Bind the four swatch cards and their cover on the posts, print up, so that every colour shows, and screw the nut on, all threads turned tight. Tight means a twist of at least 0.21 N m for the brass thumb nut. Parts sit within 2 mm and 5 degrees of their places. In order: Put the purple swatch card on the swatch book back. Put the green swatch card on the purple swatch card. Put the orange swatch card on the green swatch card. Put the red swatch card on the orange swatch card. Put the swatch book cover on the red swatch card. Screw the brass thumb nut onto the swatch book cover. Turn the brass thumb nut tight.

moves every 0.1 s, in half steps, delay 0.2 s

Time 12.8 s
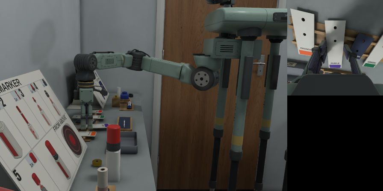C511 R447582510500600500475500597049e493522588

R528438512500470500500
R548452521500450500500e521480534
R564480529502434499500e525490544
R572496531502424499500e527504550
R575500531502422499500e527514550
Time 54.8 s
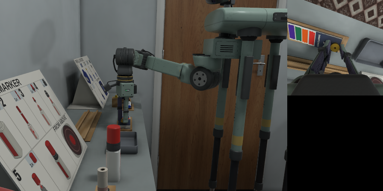C511 R485576512500600500522500403026e500522601

R501500502500624500500
R501502502500624500500e511462498
R501502502500626500500e512460497
R500500500499624498500
R502500499499626498500e502492496
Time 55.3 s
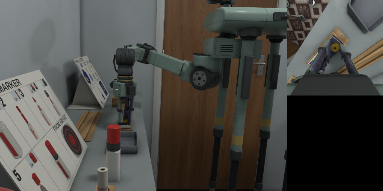C511 R485576513500600500422500437026e502513601

R502500499500624500500
R502500499500624500500e497508499
R502500499499626498500
R502500499499624498500e502494499
R502500499500624500500e499500498
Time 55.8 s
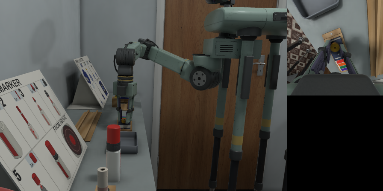C511 R485576513499600500409500542026e504509601

R502500499499624498500
R500500500499624498500e497508499
R500500500499624498500
R499500498500626500500e497506499
R499500498500624500500e499502498
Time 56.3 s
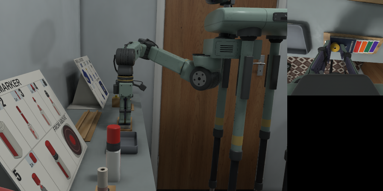C511 R485576512500600500497500600026e504508601

R499500498500626500500
R500500500500622500500
R500500500500612500500
R500500500500588500500e500498500
R500500500500554500500
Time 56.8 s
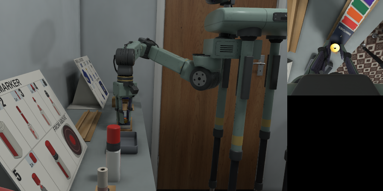C511 R485576512500600500589500546026e504506600

hold
hold
R500500500500500500500
R500500500500500500510
R500500500500500500509
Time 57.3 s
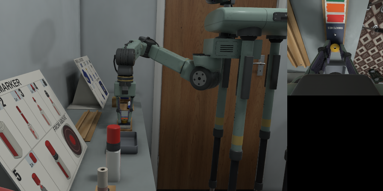C511 R485576512500600500600500506026e504506600

hold
hold
R500500500500494500500
R500500500500466500500
R498500501500432500500
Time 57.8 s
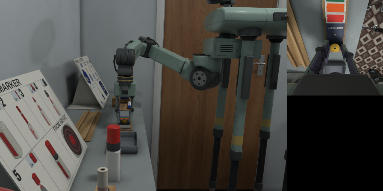C511 R485576512500600500600500506035e504506600

R498500501500400500500
R501500502500384500500e489540505
R500500500500378500500
R500500500500374500500e490534500
R500500500500374500500
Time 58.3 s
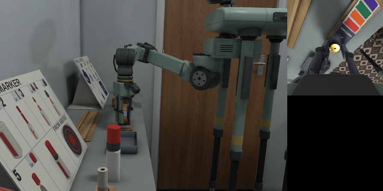C511 R485576512500600500569500572035e502513601

R500502500501374502500
R500502500501376502500e492530498
R500500500500374500500
R500500500500376500500e494526499
R500500500500376500500
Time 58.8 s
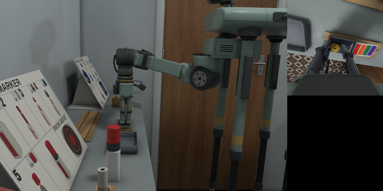C511 R485576512500600500465500594035e500522601

R500500500501376502500
R500500500501374502500e494526495
R500500500500374500500e501496502
R500500500500374500500e503482501
R500500500500376500500
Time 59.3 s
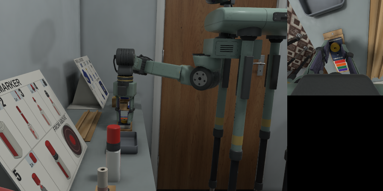C511 R485576512500600500401500510035e498530601

R502500499500374500500e497514499
R500500500500374500500e502488499
R500500500500376500500e502486499
R500500500500376500500
R500502500498376501500e499512498
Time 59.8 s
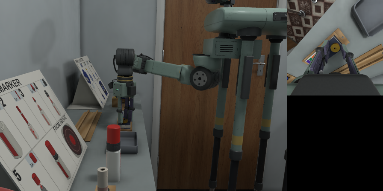C511 R485576512500600500447500415035e499528601

R500500500498376501500e505482504
R500498500500374500500
R500500500500374500500e497512495
R500502500500378500500
R500500500500388500500e496520498
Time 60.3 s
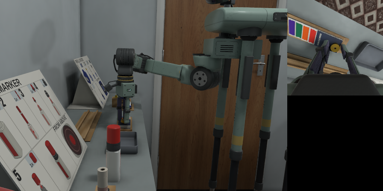C511 R485576512500600500552500415035e499528601

R500500500500410500479
R498500501500448500500
R500500500500478500500
hold
hold
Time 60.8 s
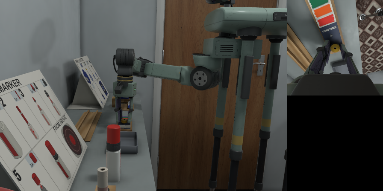C511 R485576512500600500597500474028e498533600

hold
R500500500500506500500
R500500500500534500500e502490503
R500500500500568500500
R500500500500598500500e504478502
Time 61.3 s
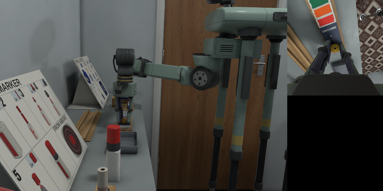C511 R485576512500600500596500471026e498533600

R500500500500616500500
R500500500500622500500e506472505
R500500500500624500500
R501500502500624500500e507470503
R501500502500626500500
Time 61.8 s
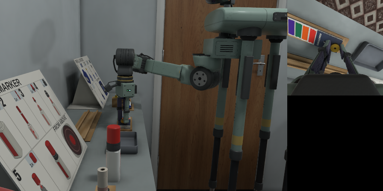C511 R485576512500600500533500406026e499528601

R500500500500626500500e508464502
R500500500500626500500
R500500500500622500500e508466497
R500500500500626500500e509464499
R500500500500628500500
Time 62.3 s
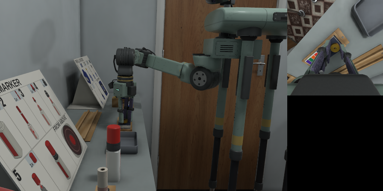C511 R485576512500600500430500428026e500520601

R500500500500624500500e511462498
R500500500500626500500
R500500500499626498500
R500500500499624498500e503492501
R500500500500626500500
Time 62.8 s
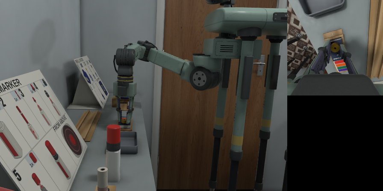C511 R485576512500600500405500532026e503511601

R500500500500624500500e500500500
R500500500500626500500e500502500
R500500500499622498500e500502500
R500500500500624500500e498504501
R500500500500624500500
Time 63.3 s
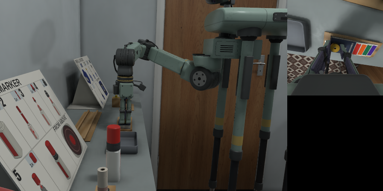C511 R485576512500600500487500599026e504509601

R502500499500626500500e498504501
R500500500500628500500
R500500500500622500500
R500500500500612500500
R500500500500590500500
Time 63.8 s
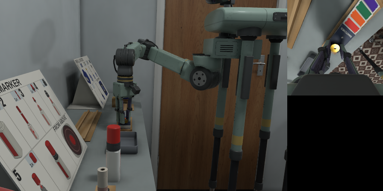C511 R485576512500600500583500556026e503509601

R500500500500552500500
R500500500500522500500
hold
hold
R500500500500500500510
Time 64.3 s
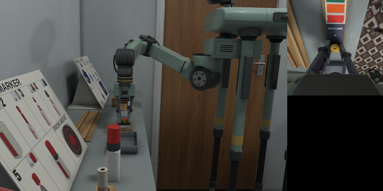C511 R485576512500600500600500505026e505504600

R500500500500500500509
hold
hold
R500500500500494500500
R500500500500464500500e498508504
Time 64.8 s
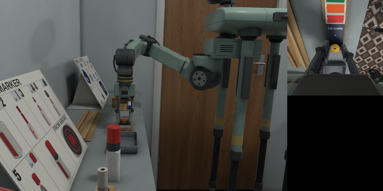C511 R485576512500600500600500505035e505504600

R500500500500432500500
R500500500500402500500
R500500500500384500500e489536505
R500500500500376500500
R500500500500374500500
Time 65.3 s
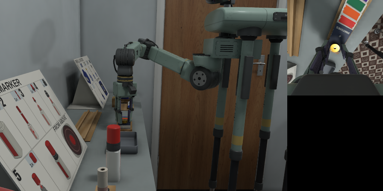C511 R485576512500600500583500555035e504508601

R500500500500376500500e489538502
R500500500500374500500
R500500500501374502500e491530497
R500502500500374500500
R500500500500376500500e493532500
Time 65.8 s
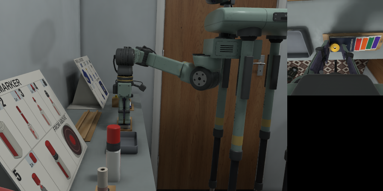C511 R485576512500600500486500599035e501518601

R500500500500376500500
R500500500501376502500e494524499
R500500500500374500500
R500500500500376500500e495522496
R500502500500374500500
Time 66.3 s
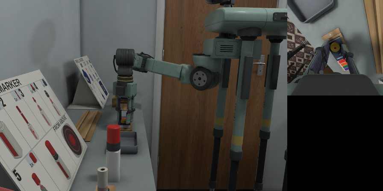C511 R485576512500600500405500532035e499526601

R500500500501376502500e501490502
R500500500500376500500e502484499
R500498500500378500500
R500502500500374500500e498510497
R500502500500374500500e503486505
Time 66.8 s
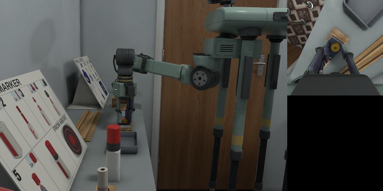C511 R485576512500600500429500429035e499528601

R500500500500376500500e502490503
R500498500500378500500
R500500500500376500500e498512501
R500500500500374500500e503484501
R500500500500378500500e502490503
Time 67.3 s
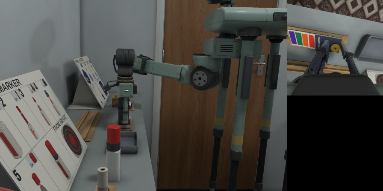C511 R485576512500600500532500405035e498529600

R500500500500390500500
R500500500500408500479e497518499
R500500500500444500500
hold
hold
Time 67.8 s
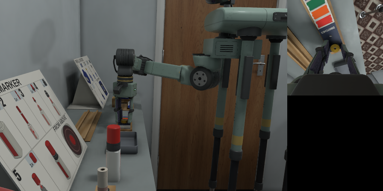C511 R485576512500600500596500471034e498530600

R500500500500500500500
hold
R500500500500506500500
R500500500500536500500
R500502500500568500500e503486505
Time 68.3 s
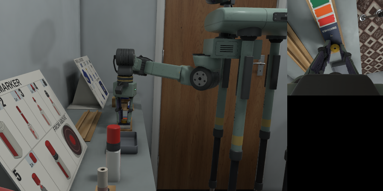C511 R485576512500600500597500474026e498531600

R500502500500598500500
R500502500500616500500e506472505
R500502500500622500500
R500502500500626500500e508468504
R500502500500626500500
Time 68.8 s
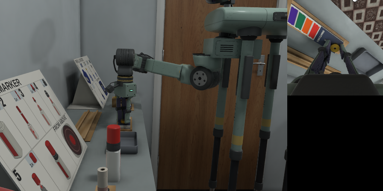C511 R485576512500600500553500415026e499527601

R500502500500626500500e508466502
R500502500500626500500
R501502502500624500500e510464500
R501502502500626500500
R501502502500626500500e512460499
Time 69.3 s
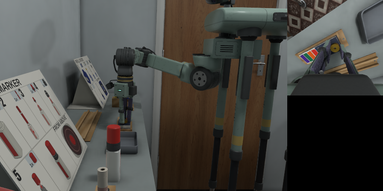C511 R485576512500600500448500415026e501519601

R500502500500622500500
R500502500500624500500e512458497
R500502500500624500500e506480498
R500502500500626500500e503492501
R500502500499624498500e500502500
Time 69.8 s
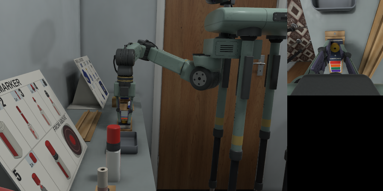C511 R485576512500600500401500510026e503509601

R500502500500624500500e498506501
R502502499500624500500
R502502499500624500500e497510502
R502502499500622500500
R502502499499626498500e498504501
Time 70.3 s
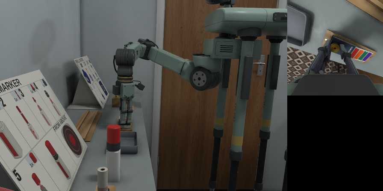C511 R485576512500600500465500594026e504508601

R502502499499624498500e500500500
R502502499500624500500e500500500
R502502499500624500500e498508501
R501502497500622500500
R501502497500612500500
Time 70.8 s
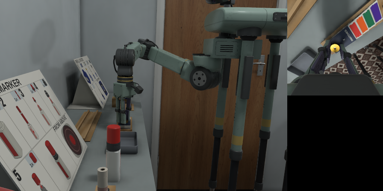C511 R485576513500600500568500573026e504508601

R499502498500592500500
R500502500500554500500
hold
hold
hold
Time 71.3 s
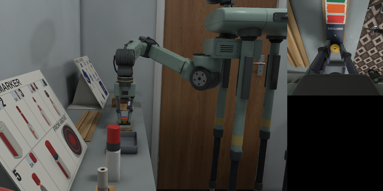C511 R485576512500600500600500506026e505505600

R500500500500500500510
R500500500500500500509
hold
hold
R500500500500480500500
